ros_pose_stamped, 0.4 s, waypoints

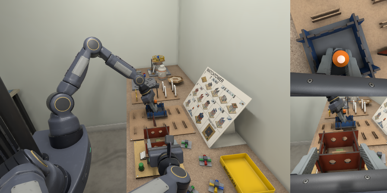R 499 -88 151, 7 96 -26, 100 -7 0, 82. L 561 311 37, 38 -19 -91, -45 -89 0, 22. Base. Camera 391 -558 627, 11 87 -49, 98 -16 -7
right_pose: {position: {x: 0.4989, y: -0.0884, z: 0.1515}, orientation: {x: -0.579, y: -0.542, z: -0.445, w: 0.416}}
right_gripper: {position: 0.0820}
left_pose: {position: {x: 0.5613, y: 0.3113, z: 0.0365}, orientation: {x: 0.950, y: -0.224, z: 0.210, w: 0.050}}
left_gripper: {position: 0.0222}
base: {forward: 0.0000, left: 0.0000, turn_left: 0.000}

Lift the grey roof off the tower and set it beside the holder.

right_pose: {position: {x: 0.4988, y: -0.0882, z: 0.1516}, orientation: {x: -0.579, y: -0.542, z: -0.445, w: 0.416}}
left_pose: {position: {x: 0.5613, y: 0.3110, z: 0.0365}, orientation: {x: 0.950, y: -0.223, z: 0.211, w: 0.052}}
left_gripper: {position: 0.0461}
base: {forward: -0.0001, left: -0.0001, turn_left: 0.000}
